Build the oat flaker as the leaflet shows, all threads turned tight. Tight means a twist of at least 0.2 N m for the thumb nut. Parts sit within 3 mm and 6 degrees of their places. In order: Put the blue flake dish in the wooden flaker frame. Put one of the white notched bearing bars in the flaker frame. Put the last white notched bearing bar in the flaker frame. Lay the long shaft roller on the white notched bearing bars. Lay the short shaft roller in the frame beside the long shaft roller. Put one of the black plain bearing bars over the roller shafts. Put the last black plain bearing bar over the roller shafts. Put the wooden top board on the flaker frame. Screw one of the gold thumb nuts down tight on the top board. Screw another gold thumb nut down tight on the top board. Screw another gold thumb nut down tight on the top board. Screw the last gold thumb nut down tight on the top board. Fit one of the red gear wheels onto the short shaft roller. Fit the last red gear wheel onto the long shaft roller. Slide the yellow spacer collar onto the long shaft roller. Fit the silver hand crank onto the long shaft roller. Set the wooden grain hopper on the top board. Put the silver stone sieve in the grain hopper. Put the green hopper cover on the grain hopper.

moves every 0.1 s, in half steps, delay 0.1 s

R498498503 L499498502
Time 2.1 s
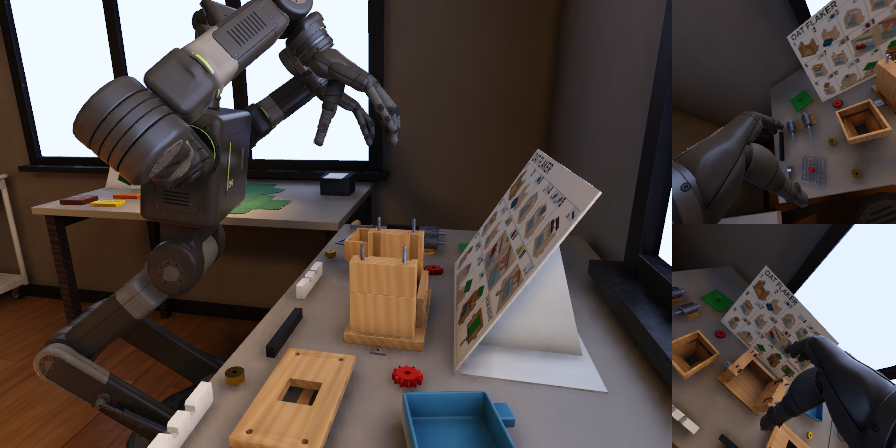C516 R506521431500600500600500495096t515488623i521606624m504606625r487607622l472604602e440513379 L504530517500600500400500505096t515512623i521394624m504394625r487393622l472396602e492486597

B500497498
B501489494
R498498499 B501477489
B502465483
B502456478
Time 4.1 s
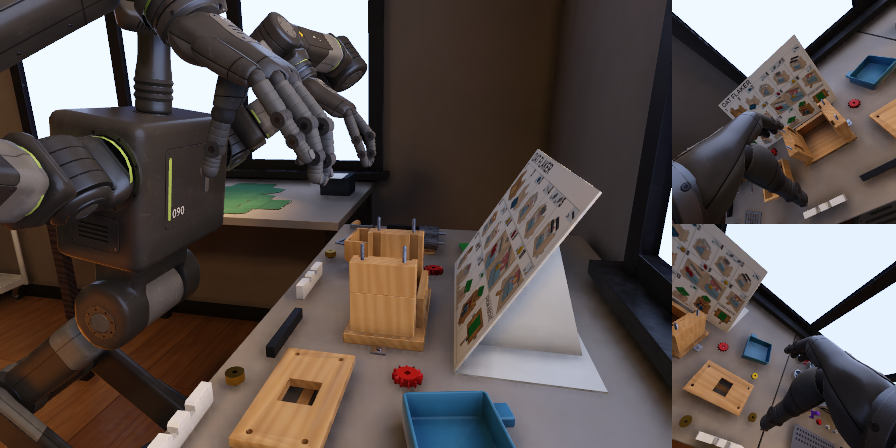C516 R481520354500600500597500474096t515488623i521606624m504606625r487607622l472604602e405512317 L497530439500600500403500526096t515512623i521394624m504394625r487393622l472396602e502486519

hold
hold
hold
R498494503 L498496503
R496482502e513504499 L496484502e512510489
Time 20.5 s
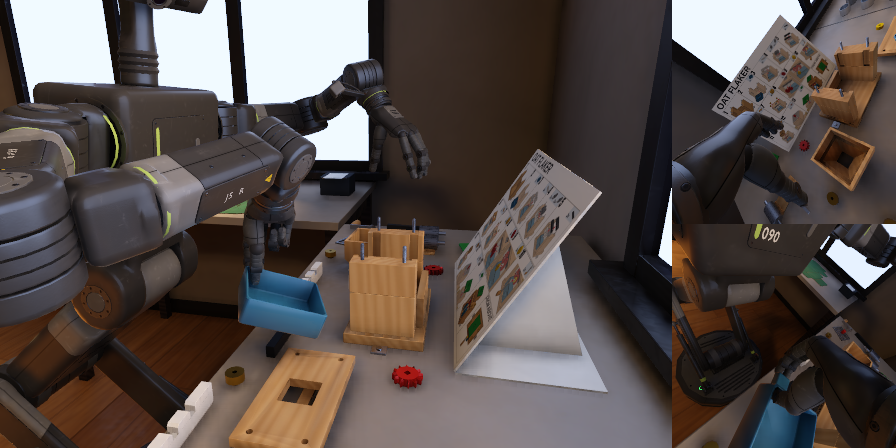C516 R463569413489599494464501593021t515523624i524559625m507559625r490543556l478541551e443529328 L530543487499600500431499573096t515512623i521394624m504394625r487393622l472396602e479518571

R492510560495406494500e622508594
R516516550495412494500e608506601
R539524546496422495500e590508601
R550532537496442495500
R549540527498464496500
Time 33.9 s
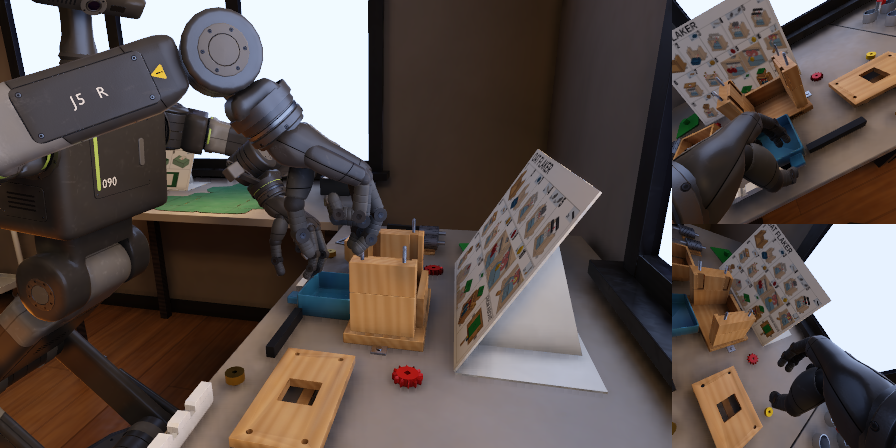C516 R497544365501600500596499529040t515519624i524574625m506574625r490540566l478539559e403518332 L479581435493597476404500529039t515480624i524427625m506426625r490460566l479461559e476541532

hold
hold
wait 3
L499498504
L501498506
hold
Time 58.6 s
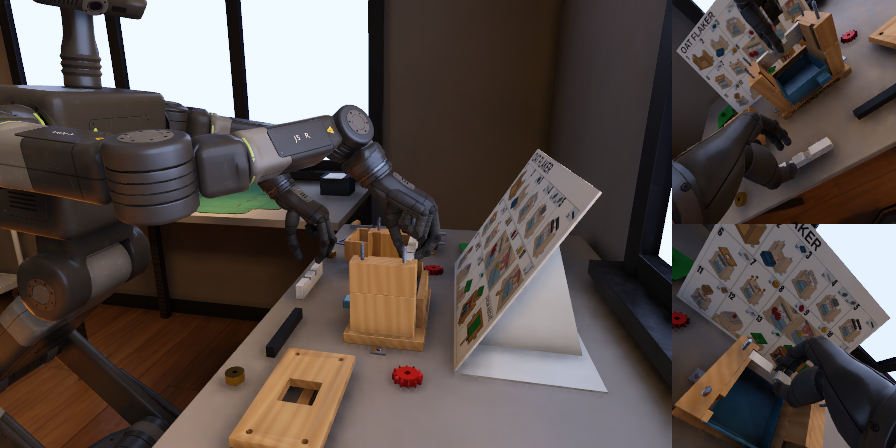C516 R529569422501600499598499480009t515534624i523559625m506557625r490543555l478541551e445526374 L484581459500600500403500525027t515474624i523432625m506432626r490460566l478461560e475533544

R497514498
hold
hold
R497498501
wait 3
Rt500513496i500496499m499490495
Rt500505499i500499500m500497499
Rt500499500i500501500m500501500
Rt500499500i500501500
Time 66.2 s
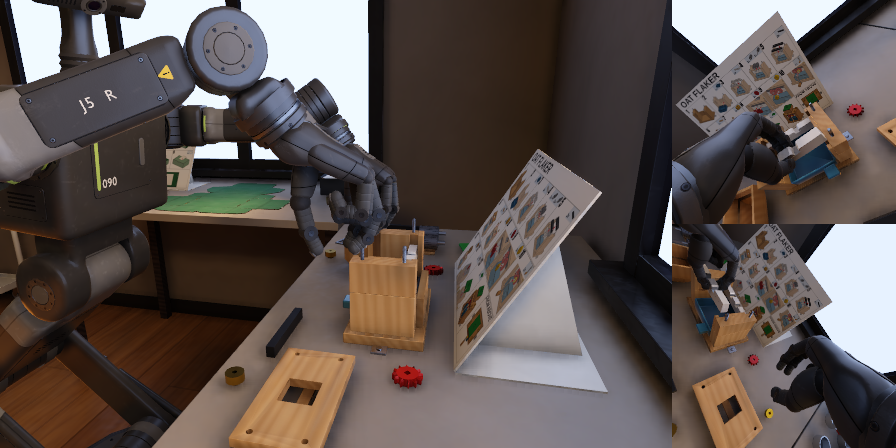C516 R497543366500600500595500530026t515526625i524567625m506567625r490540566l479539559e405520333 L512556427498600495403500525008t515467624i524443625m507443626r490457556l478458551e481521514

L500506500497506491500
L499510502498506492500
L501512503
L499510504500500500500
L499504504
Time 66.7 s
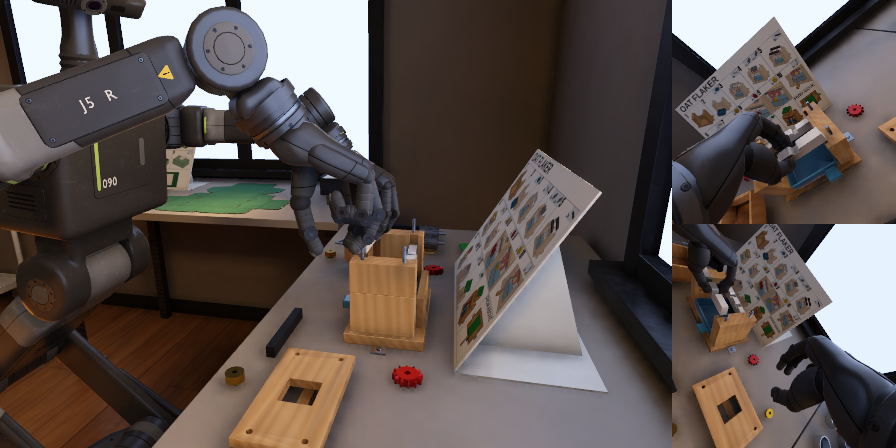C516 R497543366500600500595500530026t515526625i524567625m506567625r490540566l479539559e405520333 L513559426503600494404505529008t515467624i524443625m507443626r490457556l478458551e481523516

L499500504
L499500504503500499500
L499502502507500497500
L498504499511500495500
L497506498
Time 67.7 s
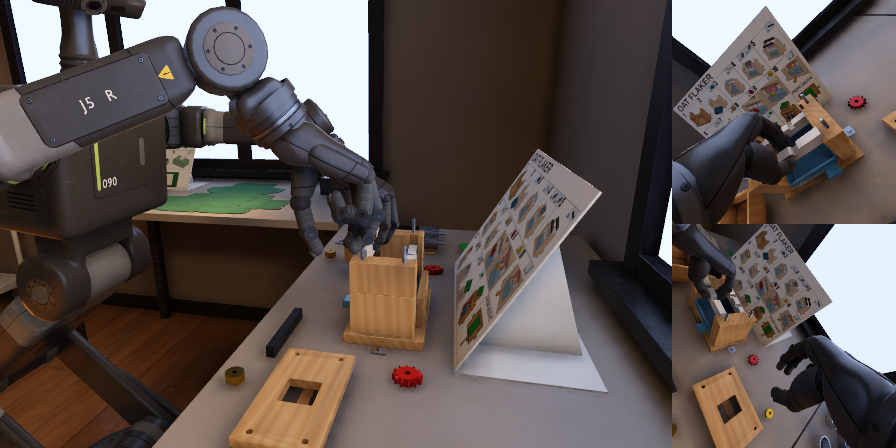C516 R497543366500600500596500530026t515526625i524567625m506567625r490540566l479539559e405520333 L513565427504600499404504529008t515467624i524443625m507443626r490457556l478458551e481525514

L499526502e498508499
L498526503
L498522503
L499514502
L499506502
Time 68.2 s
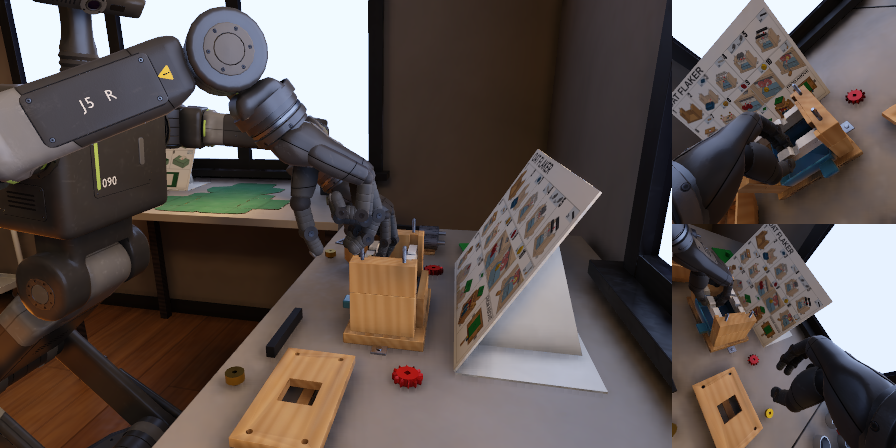C516 R497544366500600500596500530026t515526625i524567625m506567625r490540566l479539559e405520333 L513571426504600499404504529008t515467624i523443625m507444625r490457556l478458551e481527514

hold
hold
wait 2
Lt501490497i499504498m499506497
L498500503t500499500i500501500m500501500
Lt500501500i500499500m500499500
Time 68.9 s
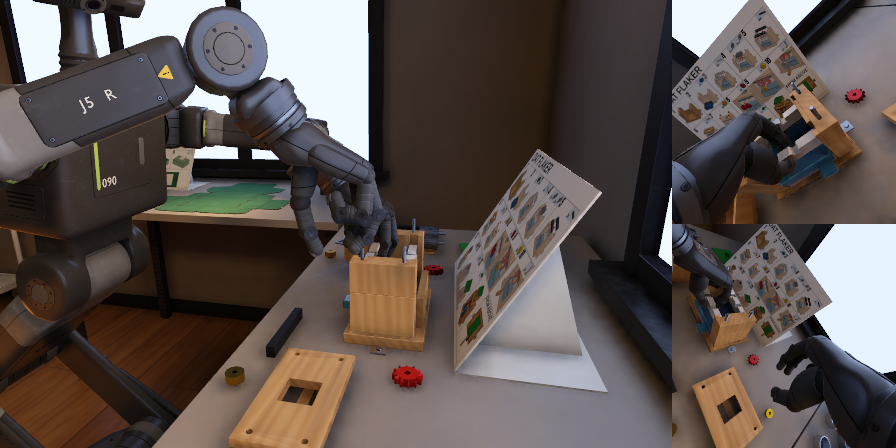C516 R497543366500600500596500530026t515526625i524567625m506567625r490540566l479539559e405520333 L513571426505600499404505529010t515468624i523442625m507443625r490457556l478458551e481527514

Lt500501500i500498500m500499500
Lt500502500i500498500m500498500
Lt500502500i500497500m500498500
Lt500507500i500492500m500490500r500501502l500501501
Lt500505500i500493500m500491500r500502506l501502505
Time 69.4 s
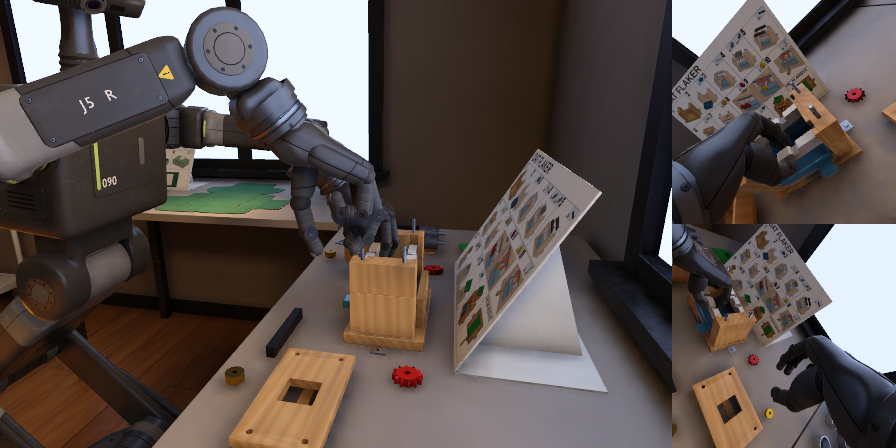C516 R497544366500600500595500530026t515526625i524567625m506567625r490540566l479539559e405520333 L513572426504600499404504529018t515471625i523438625m507439626r490457556l478458551e481527514

Lt500502500m499494500r500502504l500501504
Lr500503504l501502504
L499490502r500502504l501502503
L499476502l501501503
L499464502
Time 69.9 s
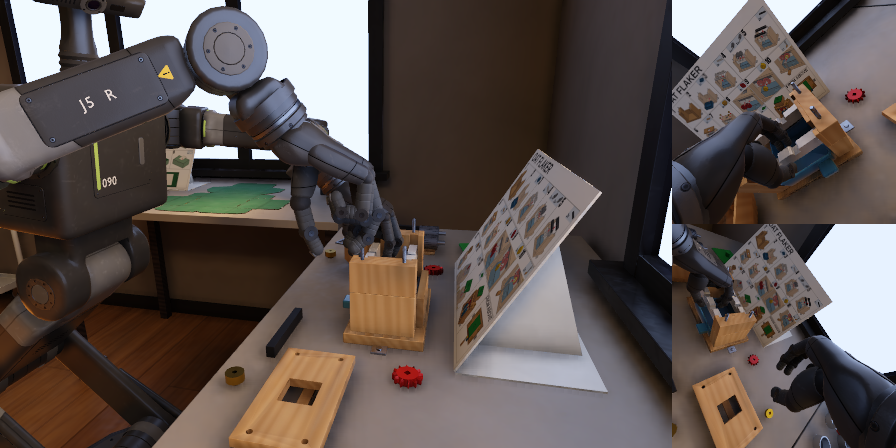C516 R497543366500600500595500530026t515526625i524567625m506567625r490540566l479539559e405520333 L513570426504600499404504529026t515474625i523433626m506432626r490461563l479462557e481527514

L499462502r500500502l500500501
L499468502l500500501
L499482502r500499501l500500501
Lr500499501
hold
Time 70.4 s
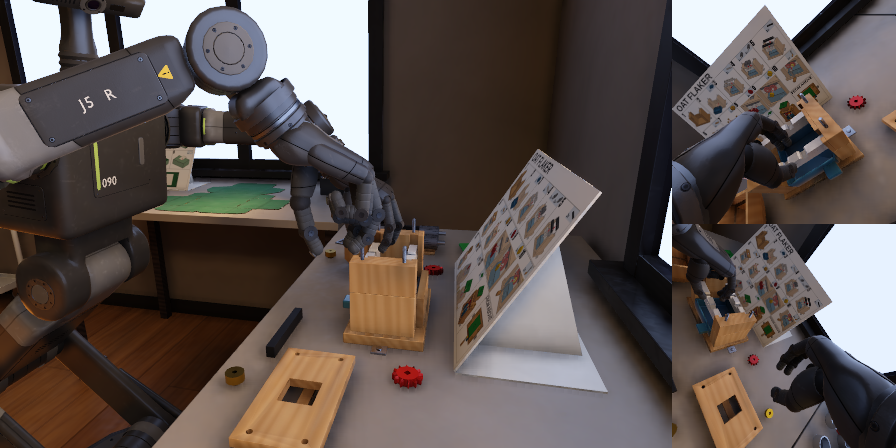C516 R497543366500600500596500530026t515526625i524567625m506567625r490540566l479539559e405520333 L513564426504600499404504529026t515473625i523433626m506432626r490460566l478461559e481524514

hold
Lt500501500i500498500
Lt499508501i499490502m499506496
Lt500521502i497477502m499521478
Lt500528500i496469499m500524461
Lt501528498i495472496m501515458
Lt500521496i494484496m501504474
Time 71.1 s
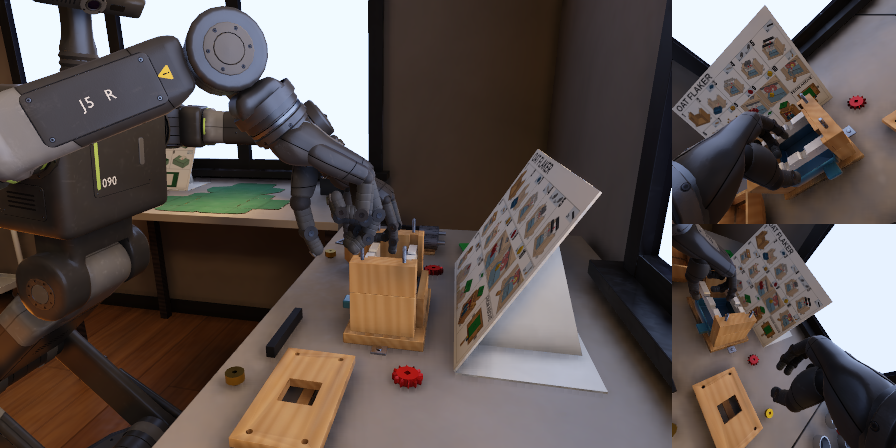C516 R497543366500600500595500530026t515526625i524567625m506567625r490540566l479539559e405520333 L513564426505600499404505529050t515496626i520405627m506456595r490460566l478461559e481524514

Lm500501489
Lt500505499m500500495
hold
hold
L502480511t500492502i500509502
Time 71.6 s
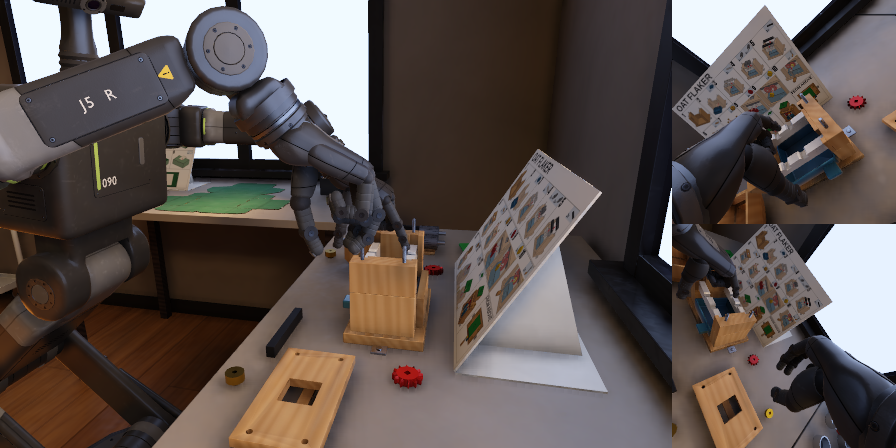C516 R497543366500600500595500530026t515526625i524567625m506567625r490540566l479539559e405520333 L513564426504600499404505529071t515512623i515395624m506457575r490460566l478461559e481524514

L505460521t500487502i500514502
L511432537500500500500t500485501i500516501e502462528
L516418555t500489500i500512500e500454542
L527416577502498501500t500491500i500504500
L534432592501498503500t500496500i500503500
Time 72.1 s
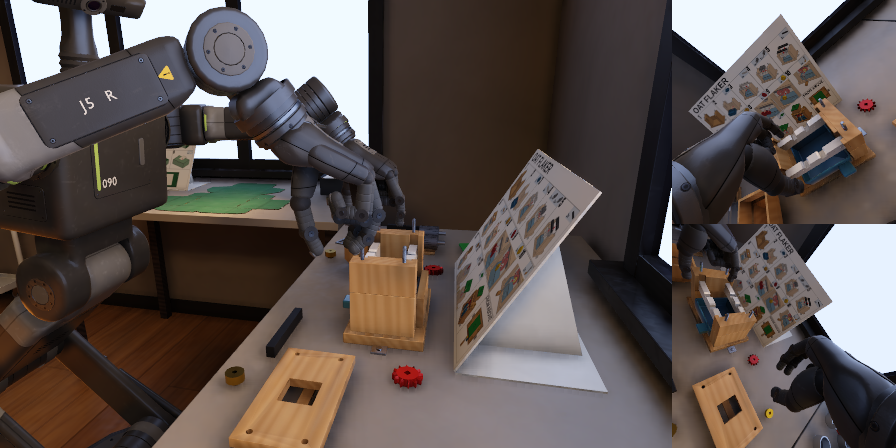C516 R497543366500600500595500530026t515526625i524567625m506567625r490540566l479539559e405520333 L516550435505600500404504529045t515496625i515413625m506457575r490460566l478461559e481516523

L542462604i500503500
L549488612501498503500t500494500i501509500m500500498r500500499l500499499
L554512612t500501500i500501500m500500499r500500501l500500501e479510583
L556526612t500500499i500498500e475514582
L555538611499500502500m500500501r500500501
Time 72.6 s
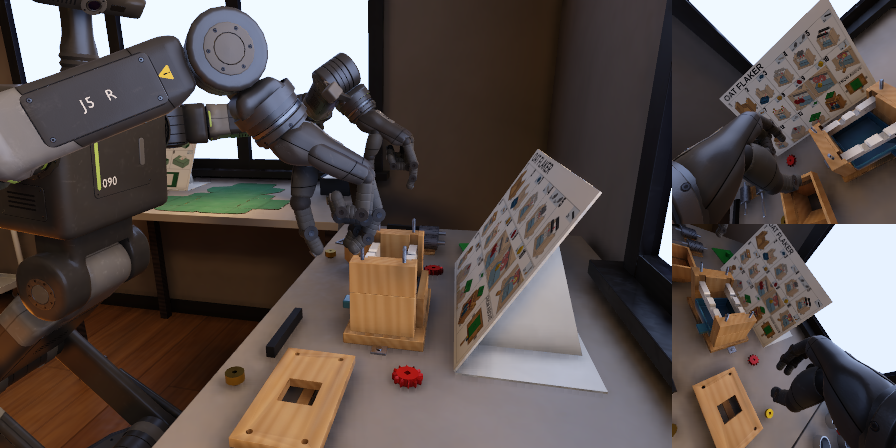C516 R497544366500600500595500530026t515526625i524567625m506567625r490540566l479539559e405520333 L528545462503600500404502527038t515491625i515418626m506457573r490460566l478461559e476516544

L555544606501498503500
L556550605
L554556601
R499498502 L554562598500500500500e473524542
L552566594e477522533
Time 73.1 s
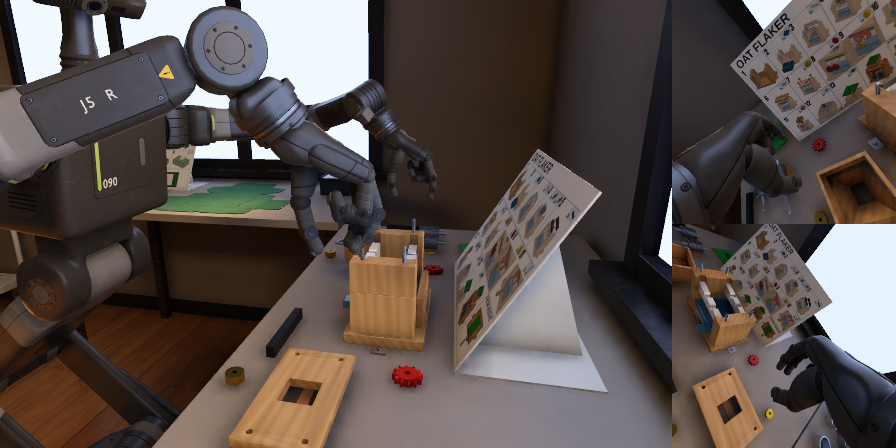C516 R497543366500600500596500530026t515526625i524567625m506567625r490540566l479539559e405520333 L542559489501600500404501526040t515492624i515415625m506457574r490460566l478461560e469523558

L549568587500498500500e485520521
L543568578
L532552559
L522536539
L507514517
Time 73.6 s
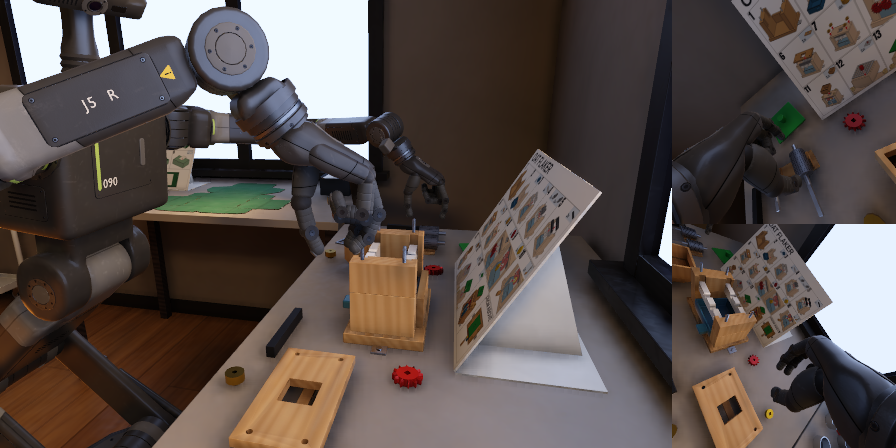C516 R498543366500600500596500530026t515526625i524567625m506567625r490540566l479539559e405520333 L553575509500600500403500526040t515492624i515415625m506457574r490460566l478461560e466528562

L501502506
L498498499500500500500
L498498499
hold
L498502499
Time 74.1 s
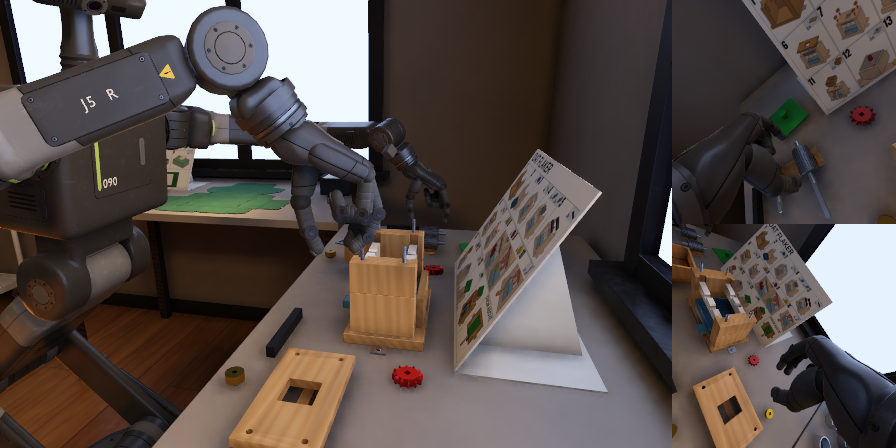C516 R497543366500600500596500530026t515526625i524567625m506567625r490540566l479539559e405520333 L554576510500600500403500526040t515492624i515415625m506457574r490460566l478461560e466529562

L497512498
L497522498
L497530498
L497534498
L497534498
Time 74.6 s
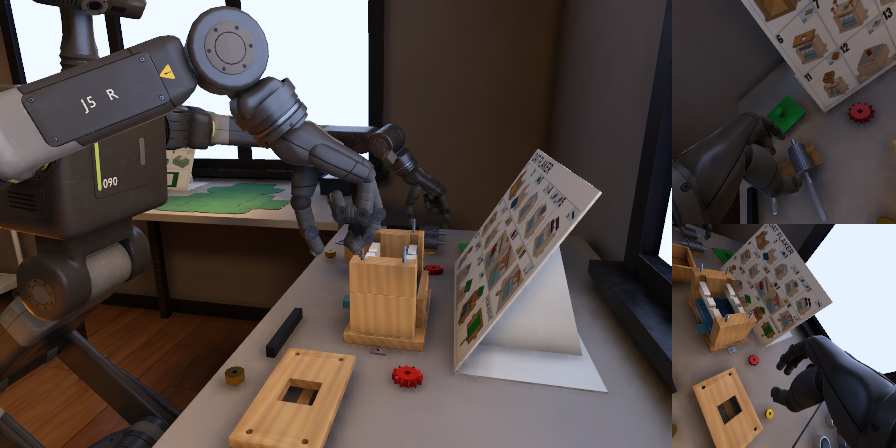C516 R497543366500600500596500530026t515526625i524567625m506567625r490540566l479539559e405520333 L554582510500600500403500526040t515492624i515415625m506457574r490460566l478461560e466531561

L497528501
L499518502
L499510502
hold
L498498499
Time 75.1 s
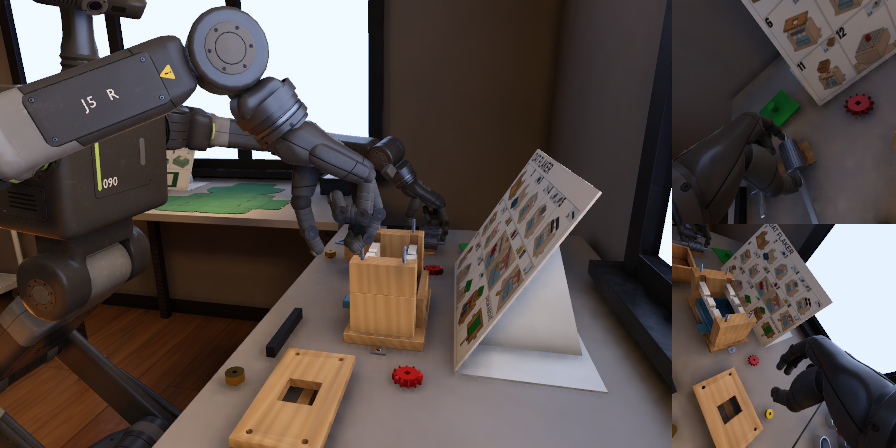C516 R497543366500600500595500530026t515526625i524567625m506567625r490540566l479539559e405520333 L554588510500600500403500526040t515492624i515415625m506457574r490460566l478461560e466533561

hold
Li500499500
L497498501
Lt500500501
Lt500494501i500505500
hold
Lt500496500
Lt500497500i500505500
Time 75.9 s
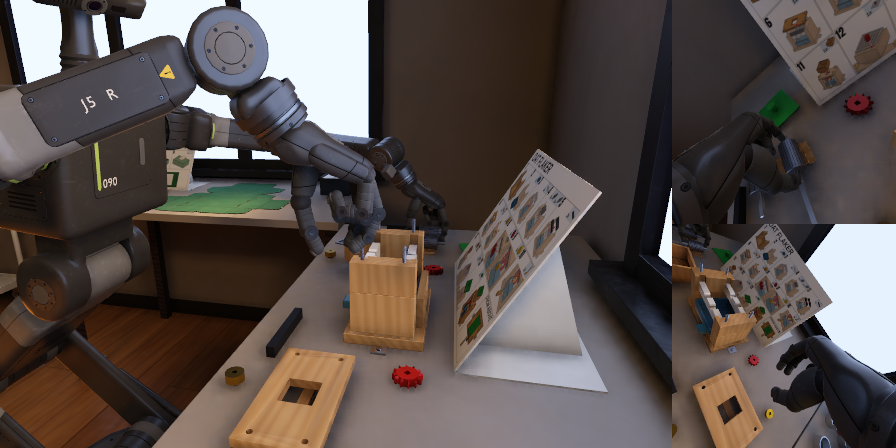C516 R497543366500600500596500530026t515526625i524567625m506567625r490540566l479539559e405520333 L554588510500600500403500526034t515488625i515419625m506457574r490460566l478461560e466533561

Lt500497500i500505500
Li500505500
Lt500496500i499500500
Lt500496500i500499500
Lt500496500
Lt500495500
Lt500496499i500505499
Lt500487498i501515498m500500498r500500497l501499498
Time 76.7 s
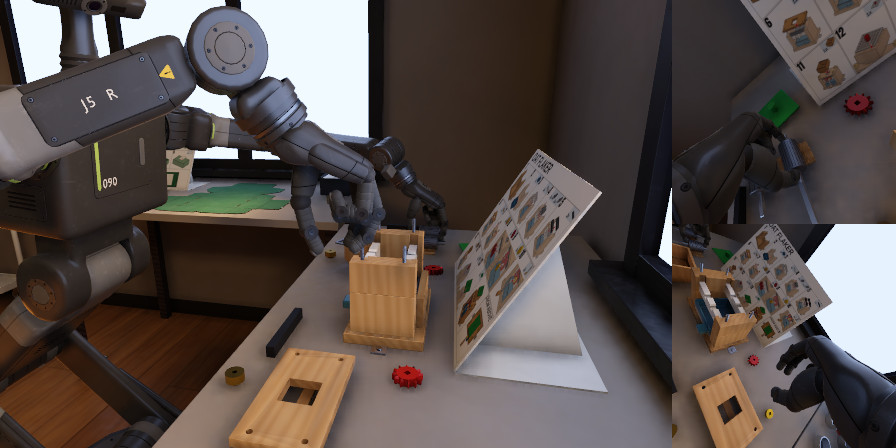C516 R497543366500600500596500530026t515526625i524567625m506567625r490540566l479539559e405520333 L554588510500600500403500526028t515483624i515422625m506457574r490460566l478461560e466533561

Lt501478495i502524495m500500497
Lt502474494i503526495r500500497l501499497
L497494501t502473493i503526494m500500497r500500497l501500497
L497486501m500500497r500500497
L497468493m501500497r500500497l500500498
L496446485m501500497r500500497l500500498
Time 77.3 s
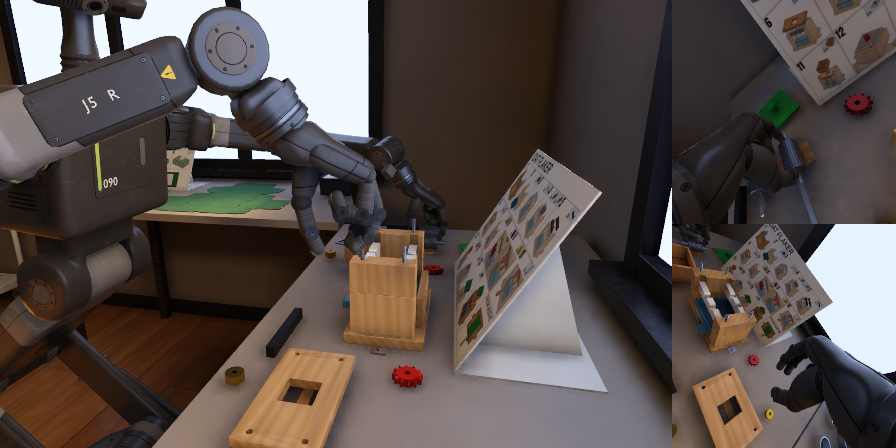C516 R498543367500600500595500530026t515526625i524567625m506567625r490540566l479539559e405520333 L554586509500600500403500526027t515482624i515423625m506457569r490460561l479461555e466533561

L489426466e511470491
L482414446m500500497r500499497l500499498
L477408428
L474410421m500500497l500499498
L473414416
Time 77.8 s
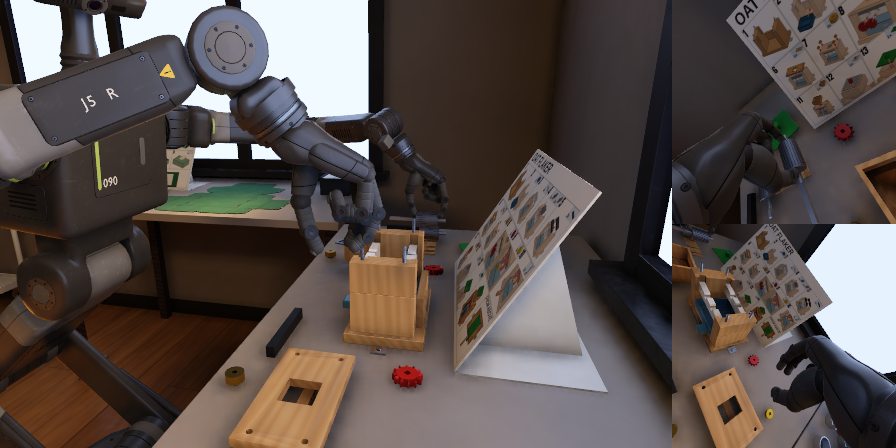C516 R497543366500600500596500530026t515526625i524567625m506567625r490540566l479539559e405520333 L550566495500600500403500526027t515482624i515423625m507457565r490459558l479459553e470525557

L471416412m500499498r499499499l500499498
L468420410e528464446
L467422407e527460441
L464428405m500499499r500499499e526462435
L462436403e524466427
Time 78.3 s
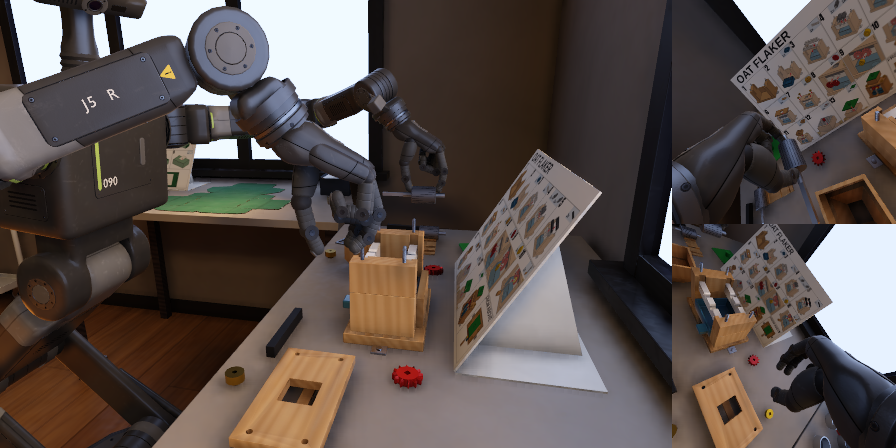C516 R497543366500600500595500530026t515526625i524567625m506567625r490540566l479539559e405520333 L542547472500600500403500526027t515482624i515423625m507455563r490458556l478458551e476516543

L460444399e520468426
L460452397e517470419
L455468393e514478413
L455484393e509486414
L452508397e505496419
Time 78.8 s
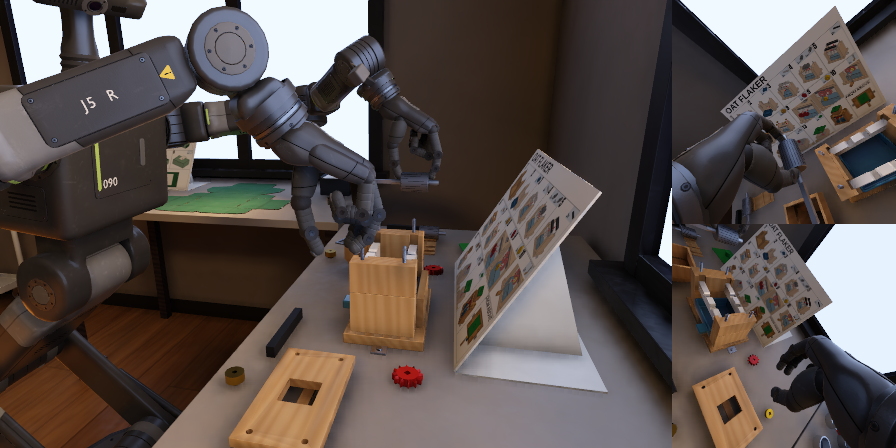C516 R497543366500600500596500530026t515526625i524567625m506567625r490540566l479539559e405520333 L532538444500600500403500526027t515482624i515423625m507455562r490458556l478458551e481510522

L453534407e502510426
L455554418e500524437
L458570430e499534446
L464576446e498540457
L473572462e497538469
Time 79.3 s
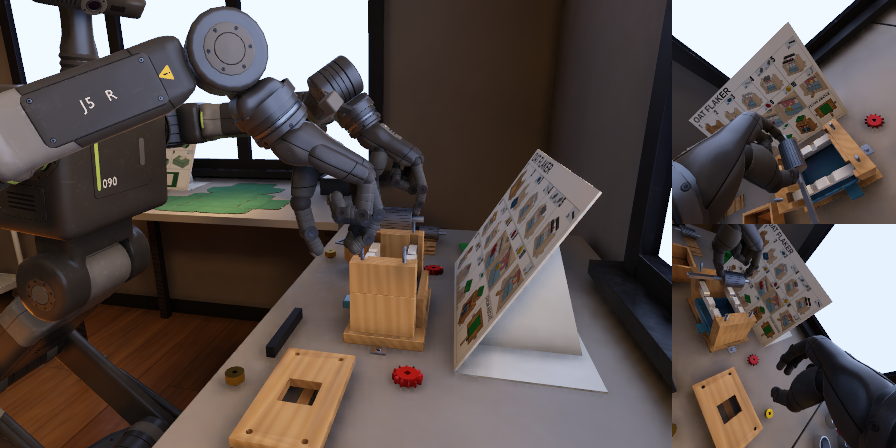C516 R497544366500600500596500530026t515526625i524567625m506567625r490540566l479539559e405520333 L521553423500600501403500526027t515482624i515423625m507455562r490458556l478458551e481516507

L483552479e497528483
L490532493
L497512501
L498502503
hold
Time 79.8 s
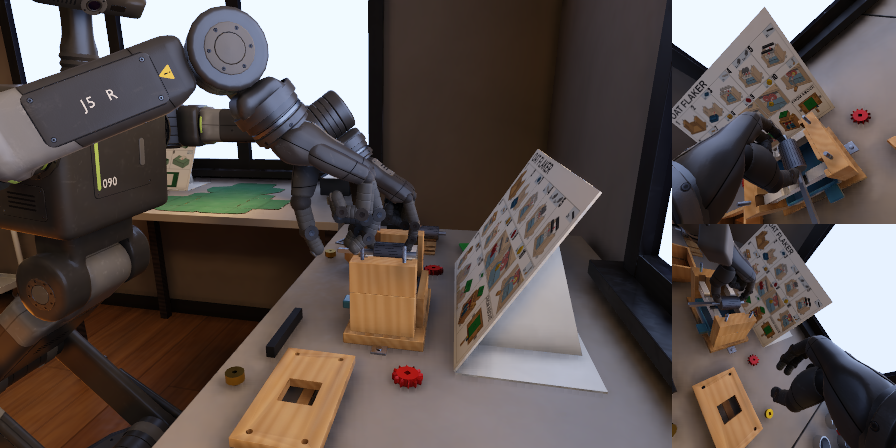C516 R497543366500600500595500530026t515526625i524567625m506567625r490540566l479539559e405520333 L519562420500600500403500526027t515482624i515423625m507455562r490458556l478458551e481521505

hold
hold
L498500503
L497506505
L497510505
L498510503
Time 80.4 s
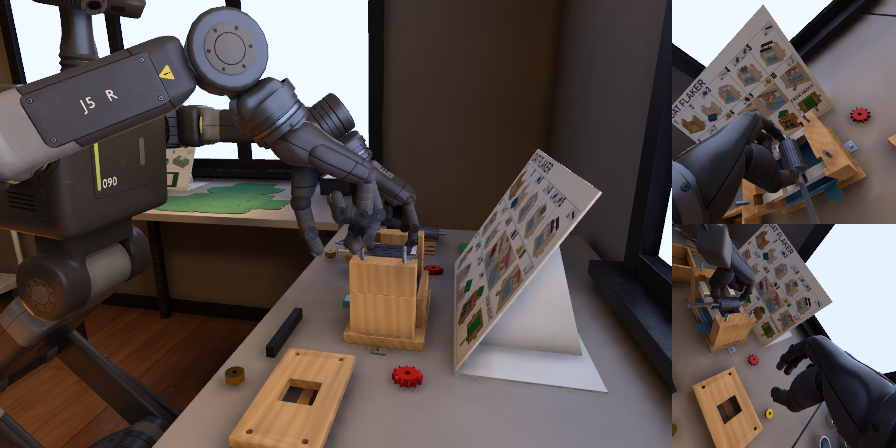C516 R497543366500600500596500530026t515526625i524567625m506567625r490540566l479539559e405520333 L519564420500600500403500526027t515482624i515423625m507455562r490458556l478458551e481522505

L498508503
L498504503
L498500503
hold
hold
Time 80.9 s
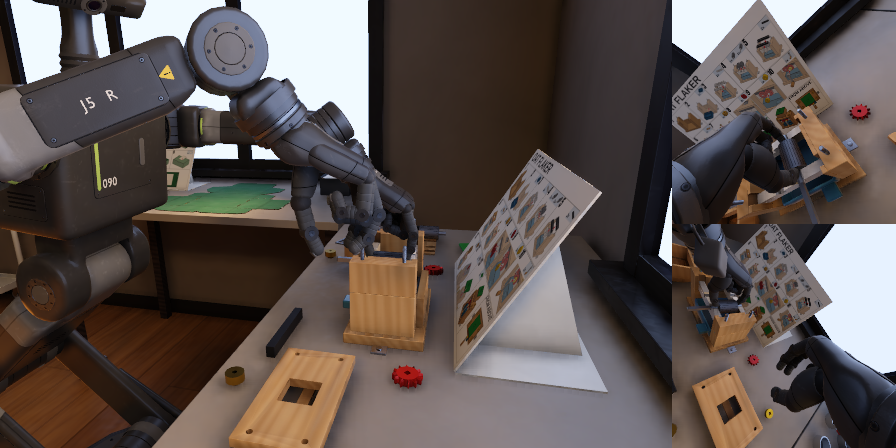C516 R497543366500600500596500530026t515526625i524567625m506567625r490540566l479539559e405520333 L519566420500600500403500526027t515482624i515423625m507455562r490458556l478458551e480523505

L499498502t501480496i503520496
Lt500493499i501507499
Lt500501500i500499500
Lt500501500i499499500
Lt500502500i499498500
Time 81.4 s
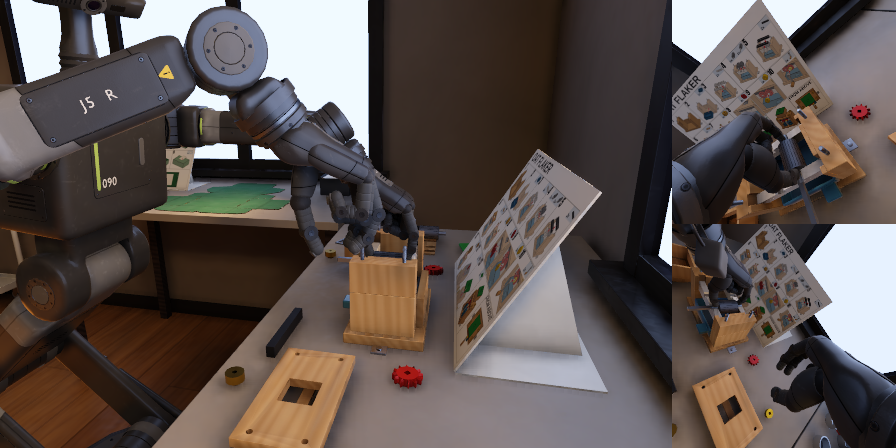C516 R497543366500600500596500530026t515526625i524567625m506567625r490540566l479539559e405520333 L519566420500600500403500526031t515484625i515421625m507455562r490458556l478458551e480523505

Lt500502500i500498500
Lt500507500i500495500m500501502r500501501l500501501
Lt500508500i500493500m500501506r500503503
Lt500506500i500496500r500502506l500501504
Lm500500506l501501503
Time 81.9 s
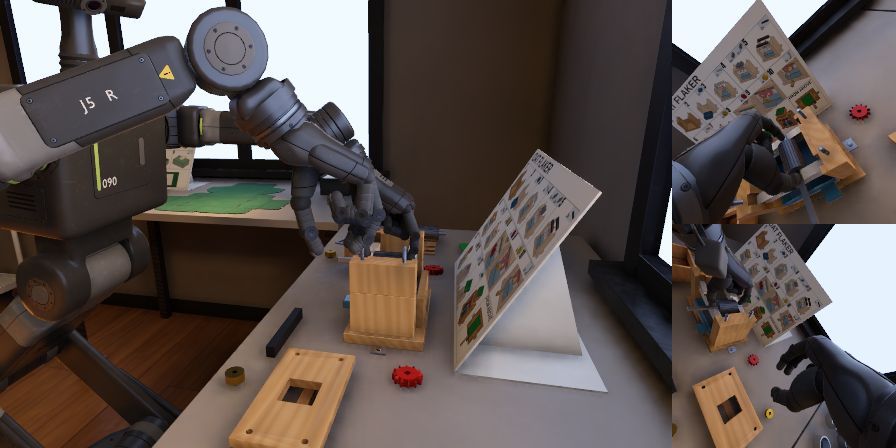C516 R497544366500600500596500530026t515526625i524567625m506567625r490540566l479539559e405520333 L519566420500600500403500526041t515491625i514414625m507456567r490460559l478459552e480523505

L498496503m499500506l501501506
L498486503r500500502
L501472506m500500504r500500502l500500503
L506448512r500500502l500500502
L513428526r500500502
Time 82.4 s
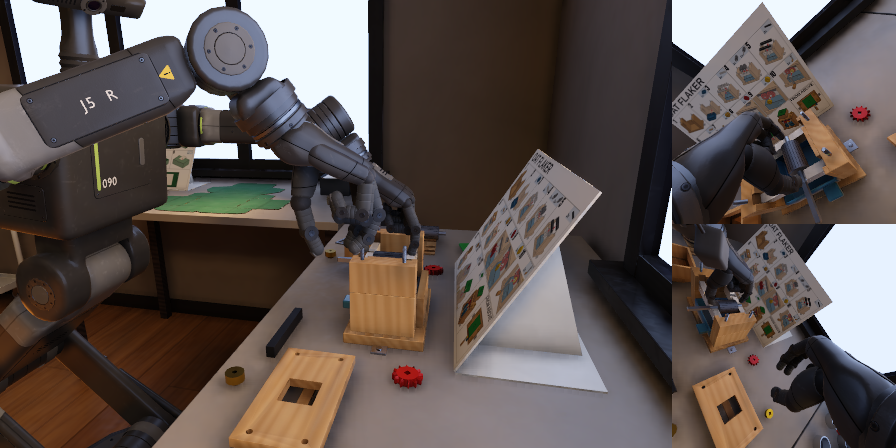C516 R497544366500600500595500530026t515526625i524567625m506567625r490540566l479539559e405520333 L519561421500600500403500526042t515492625i515414625m506456574r490460564l478460558e481521505

L525416549r500500502e503456534
L538420572r500500502e502458553
L546438592e501472569
L550458607e499488579
L550484617e495502589
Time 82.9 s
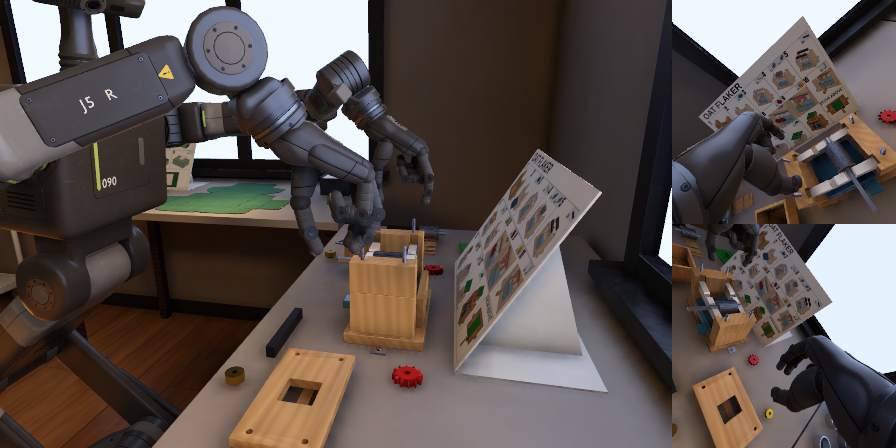C516 R497544366500600500595500530026t515526625i524567625m506567625r490540566l479539559e405520333 L529544440500600500403500526042t515492625i515414625m506456574r490460566l478461559e481513520

L548500621e489512590
L545518621e485520589
L545524621e480520586
L542534619e477524579
L540534618e473522574
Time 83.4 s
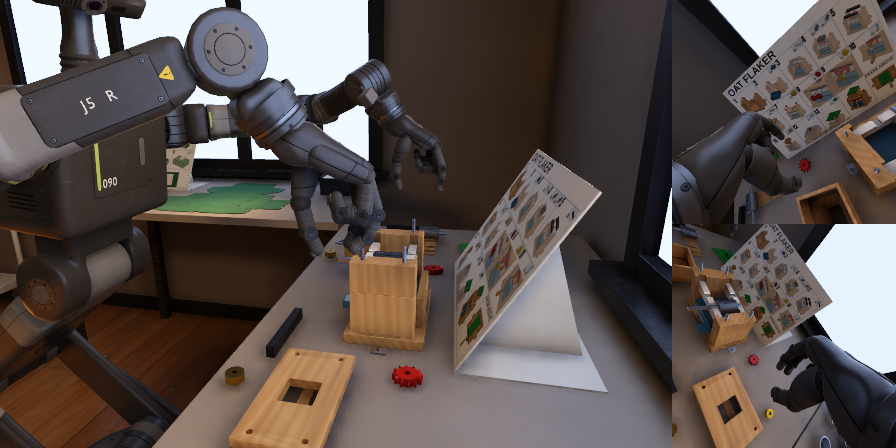C516 R497543366500600500596500530026t515526625i524567625m506567625r490540566l479539559e405520333 L541549471500600500403500526042t515492625i515414625m506456574r490460566l478461559e476517543

L538540617e471526567
L538542617e470522562
L535544614
L534548616
L532550612
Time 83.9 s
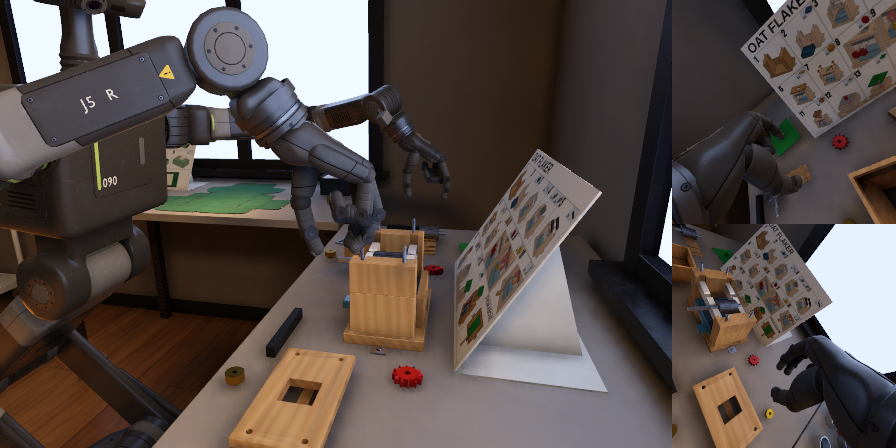C516 R497543366500600500596500530026t515526625i524567625m506567625r490540566l479539559e405520333 L551560501500600500403500526042t515492625i515414625m506456574r490460566l478461559e469523559

L532554612
L528556607
L525554598
L518544573e489510512
L512528550
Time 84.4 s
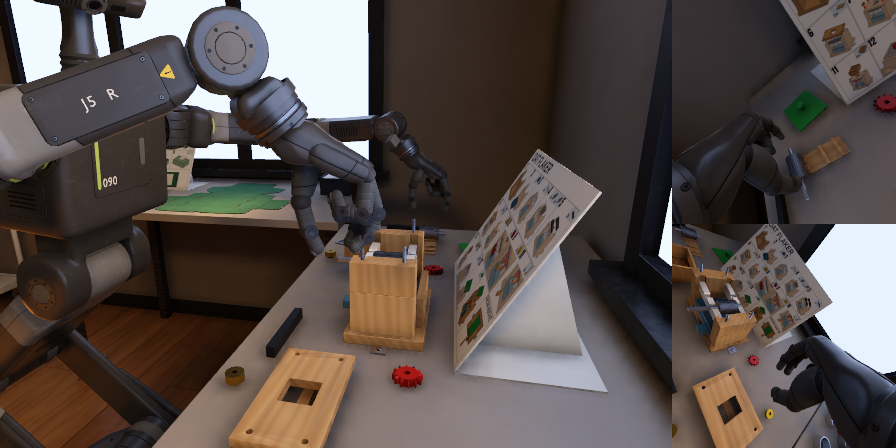C516 R497543367500600500596500530026t515526625i524567625m506567625r490540566l479539559e405520333 L558575527500600500403500526042t515492625i515414625m506456574r490460566l478461559e463528565

L504512522
hold
hold
L498496499
hold
L498502499
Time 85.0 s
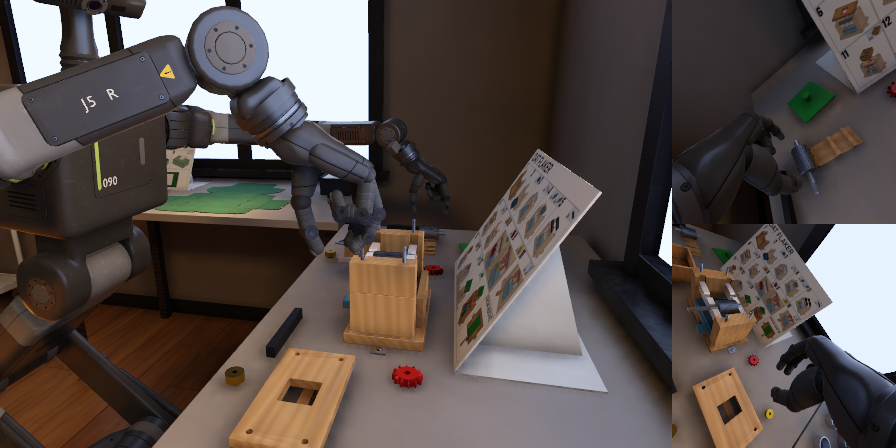C516 R497543366500600500596500530026t515526625i524567625m506567625r490540566l479539559e405520333 L559577530500600500403500526042t515492625i515414625m506456574r490460566l478461559e463528566

L498512499
L498522499
L499530497
L498532496
L497532498
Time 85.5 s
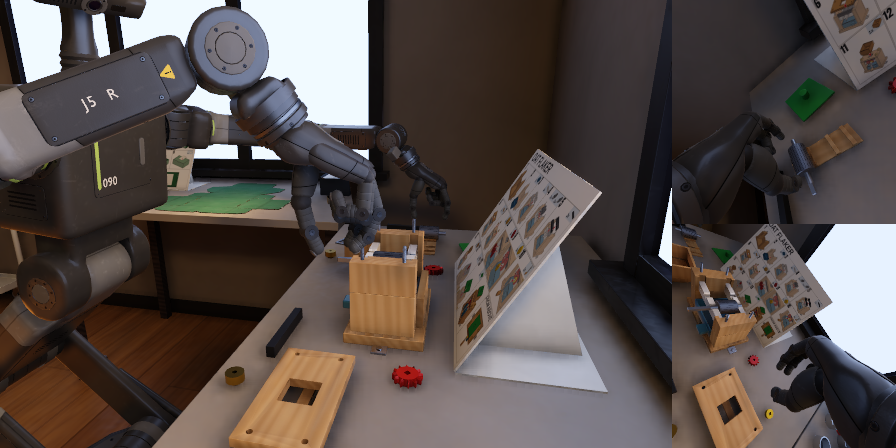C516 R497543366500600500596500530026t515526625i524567625m506567625r490540566l479539559e405520333 L559582529500600500403500526042t515492625i515414625m506456574r490460566l478461559e463531565

L497524501
L497518501
L498510499
hold
hold
